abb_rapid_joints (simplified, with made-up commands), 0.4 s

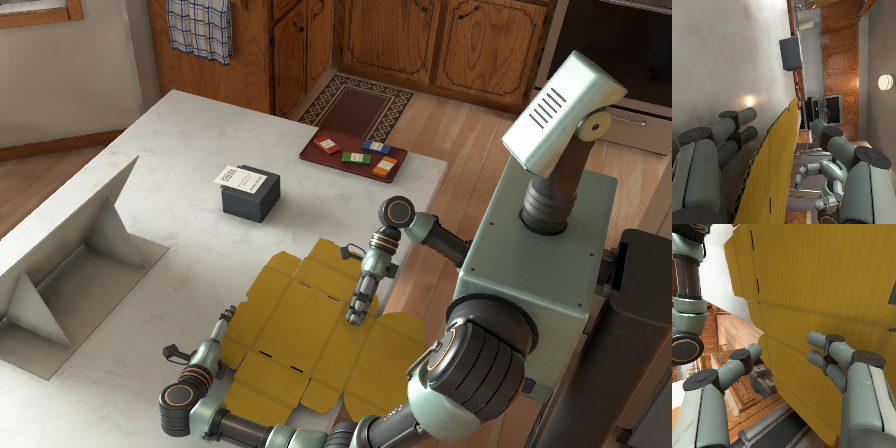R joints -12 5 125 56 -101 98, 346 -76 989, 3 76 -65, 20 -65 -74, 50, tips 0 -34 146, 12 33 147, -12 33 147. L joints 21 6 67 85 -81 76, 574 64 989, 19 -96 -19, -20 -23 95, 59, tips 0 39 145, 12 -38 146, -12 -37 146. Torso joints 814. Base. Camera 58 787 2073, 27 -69 -67, -91 -41 4
T_ROB_R: MoveAbsJ [-11.7,5.4,125.3,55.8,-100.8,98.5], v10, fine, tool0;
T_ROB_R: g_MoveTo 49.9;
T_ROB_R: Set_thumb [0.0,-33.7,145.7];
T_ROB_R: Set_index [11.5,33.3,146.6];
T_ROB_R: Set_middle [-11.5,33.3,146.9];
T_ROB_L: MoveAbsJ [21.1,6.2,66.6,85.0,-80.7,75.7], v10, fine, tool0;
T_ROB_L: g_MoveTo 59.0;
T_ROB_L: Set_thumb [0.0,38.6,145.2];
T_ROB_L: Set_index [11.5,-37.6,146.3];
T_ROB_L: Set_middle [-11.5,-37.4,146.2];
Set_torso [814.3];
Set_base [0.0,0.0,0.0];

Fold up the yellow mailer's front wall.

T_ROB_R: MoveAbsJ [9.4,1.1,105.2,51.2,-111.2,103.2], v300, fine, tool0;
T_ROB_R: g_MoveTo 50.3;
T_ROB_R: Set_thumb [0.0,-33.9,145.7];
T_ROB_R: Set_index [11.5,33.0,146.7];
T_ROB_R: Set_middle [-11.5,34.0,146.4];
T_ROB_L: MoveAbsJ [20.9,6.2,66.9,85.0,-80.8,75.7], v10, fine, tool0;
T_ROB_L: g_MoveTo 59.5;
T_ROB_L: Set_thumb [0.0,38.8,145.2];
T_ROB_L: Set_index [11.5,-38.0,146.4];
T_ROB_L: Set_middle [-11.5,-37.7,146.2];
Set_base [0.0,-0.1,0.0];
